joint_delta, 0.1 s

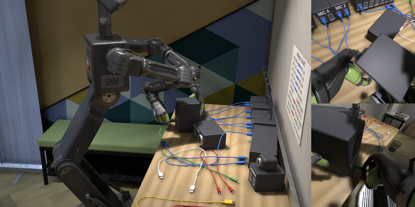R joints 73 -2 -119 103 -111 111 41, 325 -62 27, 40 -8 -91, -17 -99 1, 0, tips 16 42 104, 19 56 106, 7 44 63, -10 41 57, -21 41 52. L joints 84 12 -109 73 -69 49 -154, 450 -58 76, -60 -12 -79, -69 57 44, 73, tips 15 -4 124, 24 -94 125, 6 -90 126, -10 -40 66, -21 -39 60. Torso joints 461. Base. Camera -277 -1715 794, 29 89 -35, 95 -31 0

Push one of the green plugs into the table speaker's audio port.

R513502500486508493492500t507527477i507474478m500500500r500501499l500501499 L501504495518495497510488t500500500i500506501m500501500r500500499l499500500 T499 B500500500
